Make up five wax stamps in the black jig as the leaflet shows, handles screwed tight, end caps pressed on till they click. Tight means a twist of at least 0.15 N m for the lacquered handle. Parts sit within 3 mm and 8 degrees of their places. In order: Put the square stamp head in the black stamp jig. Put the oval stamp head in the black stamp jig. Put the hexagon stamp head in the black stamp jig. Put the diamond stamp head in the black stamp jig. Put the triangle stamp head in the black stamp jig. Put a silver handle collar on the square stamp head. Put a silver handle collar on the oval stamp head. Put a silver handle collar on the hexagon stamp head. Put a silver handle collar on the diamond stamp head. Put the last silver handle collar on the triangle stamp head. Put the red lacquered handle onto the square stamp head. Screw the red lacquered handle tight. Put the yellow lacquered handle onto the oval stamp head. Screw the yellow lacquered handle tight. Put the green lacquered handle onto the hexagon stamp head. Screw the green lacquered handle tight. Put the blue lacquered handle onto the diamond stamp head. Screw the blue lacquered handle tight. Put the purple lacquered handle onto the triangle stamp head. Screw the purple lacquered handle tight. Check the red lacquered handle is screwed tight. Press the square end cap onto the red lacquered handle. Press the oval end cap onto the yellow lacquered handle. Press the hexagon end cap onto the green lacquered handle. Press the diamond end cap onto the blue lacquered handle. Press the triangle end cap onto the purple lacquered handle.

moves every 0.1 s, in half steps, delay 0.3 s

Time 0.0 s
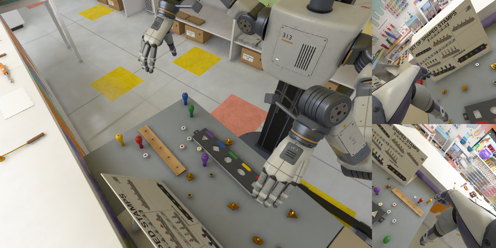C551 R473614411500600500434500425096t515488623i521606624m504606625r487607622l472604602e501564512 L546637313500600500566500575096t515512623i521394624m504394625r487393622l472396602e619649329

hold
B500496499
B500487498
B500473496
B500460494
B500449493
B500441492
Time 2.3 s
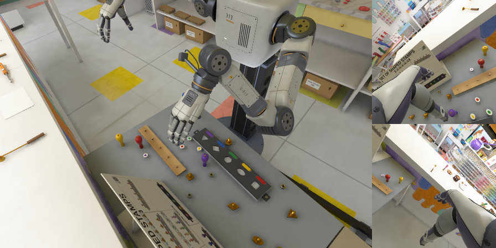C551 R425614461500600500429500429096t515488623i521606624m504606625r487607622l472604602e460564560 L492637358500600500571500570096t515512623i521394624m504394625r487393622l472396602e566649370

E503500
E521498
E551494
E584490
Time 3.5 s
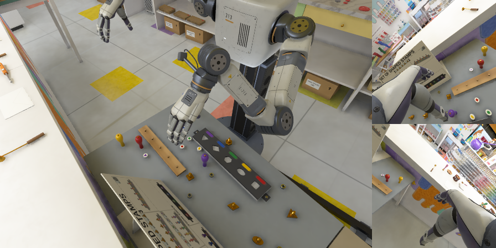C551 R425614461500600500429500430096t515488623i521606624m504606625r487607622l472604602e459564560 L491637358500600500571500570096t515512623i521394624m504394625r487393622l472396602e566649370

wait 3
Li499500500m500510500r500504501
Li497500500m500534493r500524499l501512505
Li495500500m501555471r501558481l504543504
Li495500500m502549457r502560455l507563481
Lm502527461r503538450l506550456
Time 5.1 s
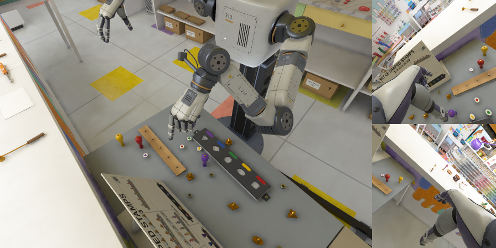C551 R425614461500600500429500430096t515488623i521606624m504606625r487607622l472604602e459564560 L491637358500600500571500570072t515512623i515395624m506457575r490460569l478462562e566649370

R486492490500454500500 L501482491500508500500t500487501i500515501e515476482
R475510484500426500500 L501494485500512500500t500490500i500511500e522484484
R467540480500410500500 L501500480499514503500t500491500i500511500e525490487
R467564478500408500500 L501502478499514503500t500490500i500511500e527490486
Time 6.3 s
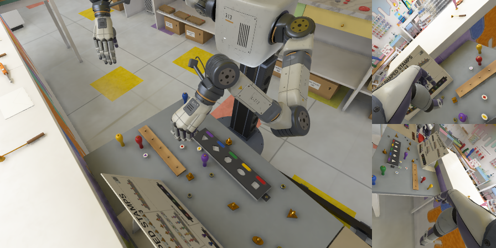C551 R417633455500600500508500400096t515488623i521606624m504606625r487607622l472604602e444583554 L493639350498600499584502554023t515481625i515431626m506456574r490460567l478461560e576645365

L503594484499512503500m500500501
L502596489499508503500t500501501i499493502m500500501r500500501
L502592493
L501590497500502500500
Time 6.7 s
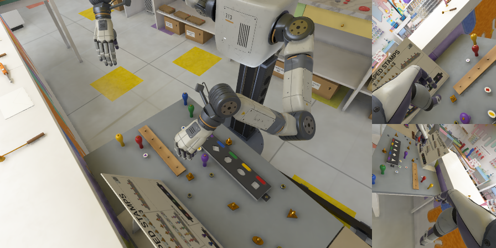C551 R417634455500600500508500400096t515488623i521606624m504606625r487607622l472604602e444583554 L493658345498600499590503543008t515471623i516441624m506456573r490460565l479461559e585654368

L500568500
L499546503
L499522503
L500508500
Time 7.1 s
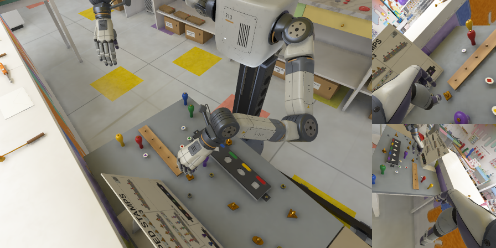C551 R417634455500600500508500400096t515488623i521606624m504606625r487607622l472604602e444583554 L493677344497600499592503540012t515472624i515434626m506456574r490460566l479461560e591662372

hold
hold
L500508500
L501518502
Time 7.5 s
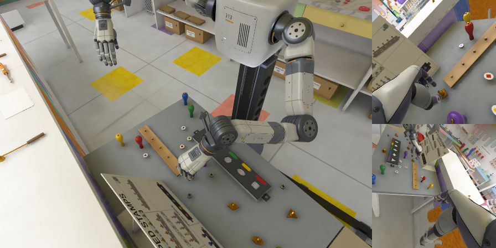C551 R417634455500600500508500400096t515488623i521606624m504606625r487607622l472604602e444583554 L493683344497600499592503540012t515472624i515434626m506456574r490460566l479461560e592664373

L501530502
L500532500
L500528500
L500520500
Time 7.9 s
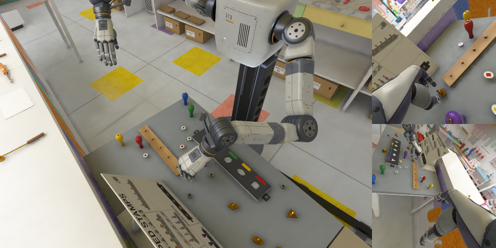C551 R417634455500600500508500400096t515488623i521606624m504606625r487607622l472604602e444583554 L493686344497600499592503540012t515472624i515434626m506456574r490460566l479461560e592665374

hold
hold
hold
Lt500495500i501506500
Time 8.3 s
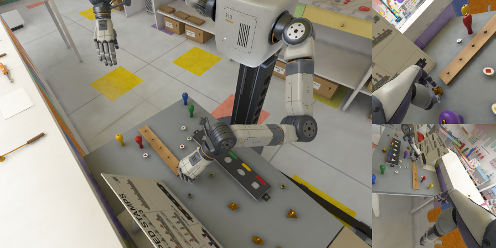C551 R417634455500600500508500400096t515488623i521606624m504606625r487607622l472604602e444583554 L493691344497600499592503540012t515472624i515434626m506456574r490460566l479461560e593667375

hold
Lt500495500i501506500
Lt499496500i500506500
Lt499496500i500506500
Lt500498500i500504499
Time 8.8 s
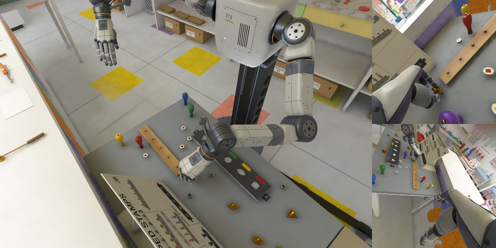C551 R417634455500600500508500400096t515488623i521606624m504606625r487607622l472604602e444583554 L493691344497600499592503540006t515468624i516439626m506456574r490460566l479461560e593667375

Lt501494498i501507497m500500498r500499498l500500498
Li501506497m500500497r500500497l500500497
L500500500t501491498i501508498m500500497
L500494500m500500497r500500497l500500497
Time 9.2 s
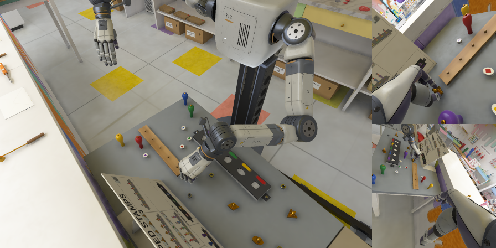C551 R417634455500600500508500400096t515488623i521606624m504606625r487607622l472604602e444583554 L493691344497600499592503540004t515468625i516441626m506456574r490460566l479461560e593667375

L500482500
L502466499m500500497r500500497l500499498
L516454496
L538452493500498500500m500500497r499499498l500499499
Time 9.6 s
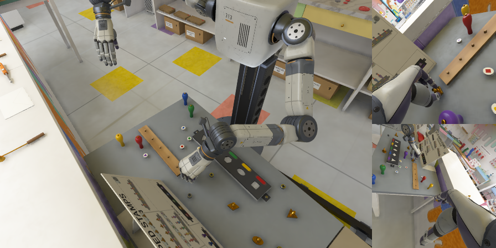C551 R417634455500600500508500400096t515488623i521606624m504606625r487607622l472604602e444583554 L493691344497600499592503540003t515467625i516441626m506456571r491460563l479461557e593667375

L564464488500496500500
L586482484500494500500
L598496482500494500500
L601500480500494500500
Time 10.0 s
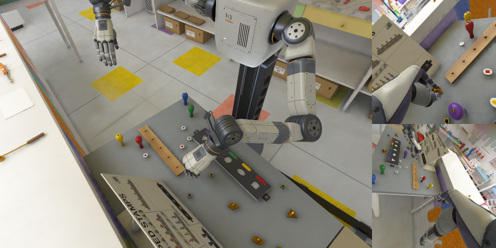C551 R417634455500600500508500400096t515488623i521606624m504606625r487607622l472604602e444583554 L499681343497600498591504541003t515467625i516442626m506456567r490459560l479460554e595664373

L600500481502494499500
L601500480502494499500
L600500481500494500500
L601502480500494500500
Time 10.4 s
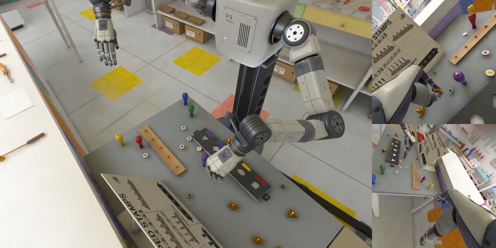C551 R417634455500600500508500400096t515488623i521606624m504606625r487607622l472604602e444583554 L519680339497600498589504545003t515467625i516442626m506456567r490459560l478460554e613662374

L596502483500494500500
L586504484502494499500
L564512488
L535522492499498498500
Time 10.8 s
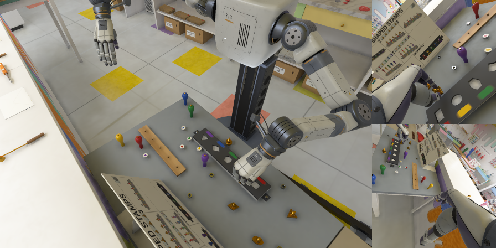C551 R417634455500600500508500400096t515488623i521606624m504606625r487607622l472604602e444583554 L540681335496600498587504549003t515467625i516442626m506456567r490459560l478460554e634654378

L516522496
L504512499
hold
hold
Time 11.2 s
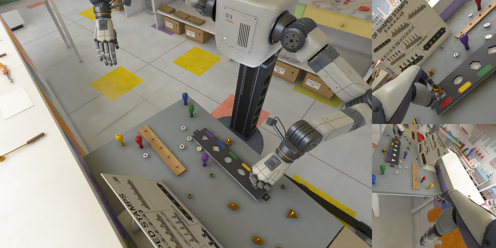C551 R417634455500600500508500400096t515488623i521606624m504606625r487607622l472604602e444583554 L551684333497600498586504551003t515467625i516442626m506456567r490459560l478460554e647647382

hold
L500504500502498499500
L497510499504498499500
L497510499
L499508498502500499500
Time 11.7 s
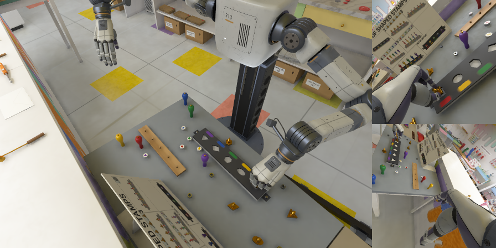C551 R417634455500600500508500400096t515488623i521606624m504606625r487607622l472604602e444583554 L552684333497600498586504551003t515467625i516442626m506456567r490459560l478460554e647648383

L500508500
L500508500
L500510500
L500510500
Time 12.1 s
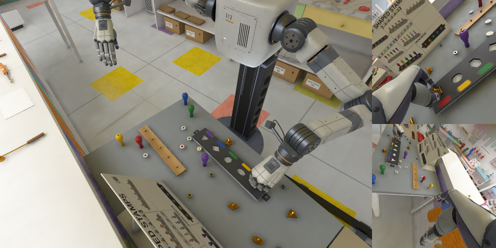C551 R417634455500600500508500400096t515488623i521606624m504606625r487607622l472604602e444583554 L551686333498600500586502552003t515467625i516442626m506456567r490459560l478460554e646649382

L502510499
hold
hold
hold
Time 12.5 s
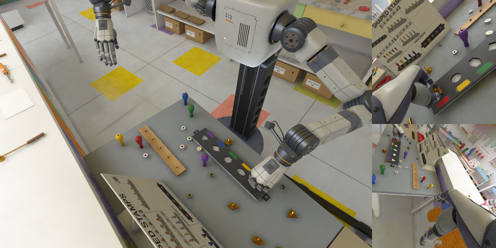C551 R417634456500600500508500400096t515488623i521606624m504606625r487607622l472604602e444583554 L551687333498600500586502552003t516467625i516442626m506456567r490459560l478460554e646649383

Lt500496499i501504499
Lt500501500i500501500
Lt500502500i500498500
Lt500504500i499496500
Lt500509500i499491499m500500502r500500502l500500501
Lt499509499i499491498m500500505r500500503l500500502
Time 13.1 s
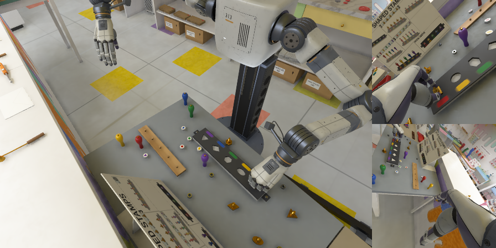C551 R417634455500600500508500400096t515488623i521606624m504606625r487607622l472604602e444583554 L551688333498600500586502552004t516467625i516441627m506456567r490459560l478460554e646650383

Lt499504499m500500505r500500503l500500503
Lt499499500i500499500m500500505r500500503l500500502
L499488498t500497500i500502501m500500502l500500502
L499470498m500500502r500500502
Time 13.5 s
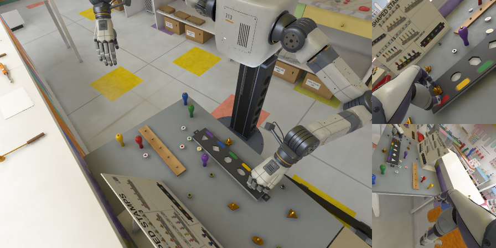C551 R417634455500600500508500400096t515488623i521606624m504606625r487607622l472604602e444583554 L552688333498600500586502552016t516476625i515432625m507456570r490459562l478460556e646650383

L496458484i500502500r500500502
L493456464
L491468439500498500500l501501501
L489486421
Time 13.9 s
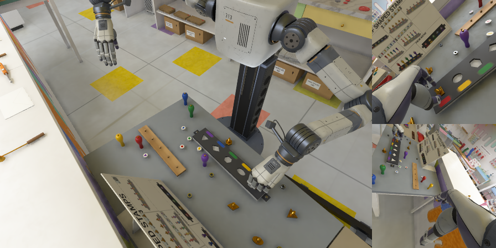C551 R417634455500600500508500400096t515488623i521606624m504606625r487607622l472604602e444583554 L551685333498600500586502552014t515473624i515433626m507456573r490459564l478460558e646648382

L485498412498498501500
L484500408498498501500
L486500409498496501500
L486500409
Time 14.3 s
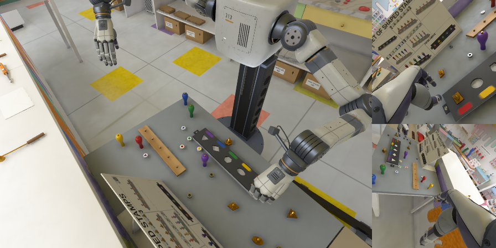C551 R417634455500600500508500400096t515488623i521606624m504606625r487607622l472604602e444583554 L550679322498600500585502553013t515473624i515434626m507456574r490459566l478461559e639648377

L486502414
L487506422498498501500
L492514441
L497522467496498499500
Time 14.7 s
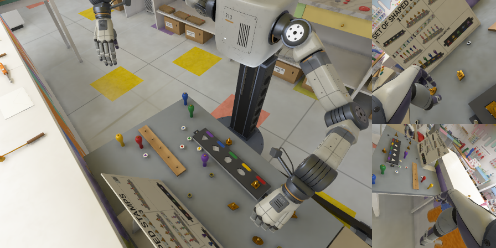C551 R417634455500600500508500400096t515488623i521606624m504606625r487607622l472604602e444583554 L547679300497600500584503554013t515473624i515433626m507456574r490459566l479461559e625651371

L499520485
L501512497
L500504500
hold
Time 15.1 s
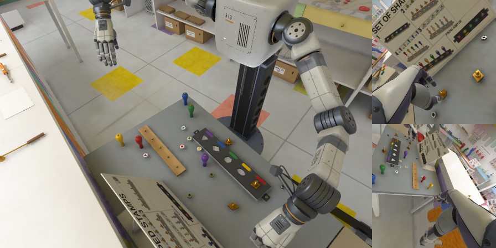C551 R417634455500600500508500400096t515488623i521606624m504606625r487607622l472604602e444583554 L545682290497600499584503555013t515473624i515433626m507456574r490459566l479461559e614650367

hold
L502510499
L501520497
L501530497
L500532500
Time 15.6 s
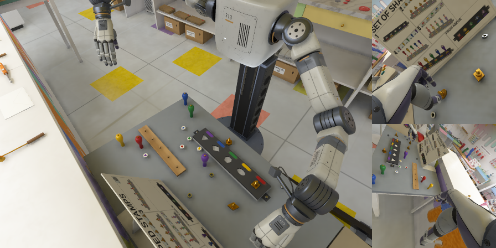C551 R417634455500600500508500400096t515488623i521606624m504606625r487607622l472604602e444583554 L545683289497600498583504555013t515473624i515433626m507456574r490459566l479461559e614651367

L500528500
L500520500
L500510500
hold
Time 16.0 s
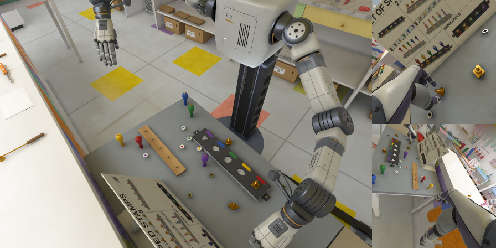C551 R417634455500600500508500400096t515488623i521606624m504606625r487607622l472604602e444583554 L545689289497600498583504555013t515473624i515433626m507456574r490459566l479461559e614652368

hold
hold
Lt500495500i501506500
hold
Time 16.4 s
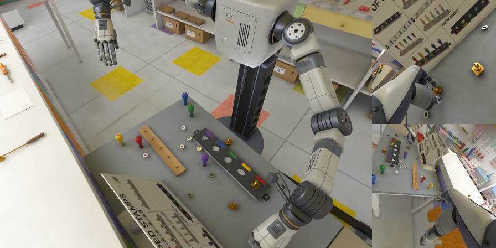C551 R417634455500600500508500400096t515488623i521606624m504606625r487607622l472604602e444583554 L545691289497600498583504555013t515473624i515433626m507456574r490459566l479461559e614653368

Li500506500
Lt500496500i500506500
Lt499496500i500506500
Lt499498500i500501500
Lt500496499i501505498
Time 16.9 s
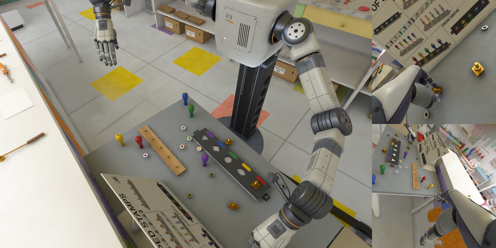C551 R417634455500600500508500400096t515488623i521606624m504606625r487607622l472604602e444583554 L545691289497600498583504555006t515469624i516439626m507456574r490459566l479461559e614653368

Lt501494498i501507497m500500497r500500497l500500498
L500498500t501493498i501509498
L500494500m500500497r500500497l501500497
L500482500i501507498m500500497r500500497
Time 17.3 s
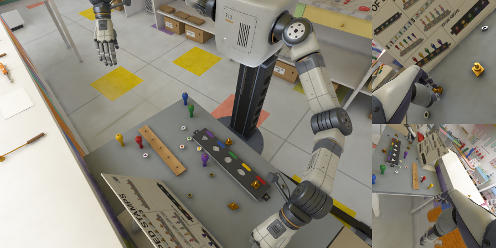C551 R417634455500600500508500400096t515488623i521606624m504606625r487607622l472604602e444583554 L545691289497600498583504555004t515468625i516441626m507456574r490459566l479461559e614653368

L499466503m500500497l501499498
L499456515500504500500t501494499i501506498m500500497r500499497l500499498
L497454539502508499500i501505499
L497464563502512499500i501506498r500499499
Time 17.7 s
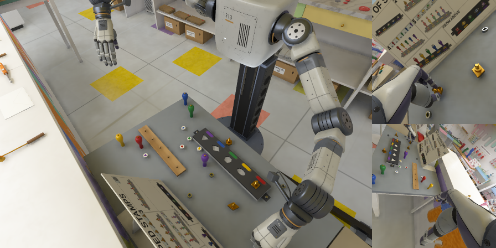C551 R417634455500600500508500400096t515488623i521606624m504606625r487607622l472604602e444583554 L545689289497600498583504555004t515468625i516442626m507456570r490460562l479461556e614653368

L494480585500518500500t501493498i501507498
L494496596500520500500m500500499
L494500600501520502500r500500499
L493500598503520501500
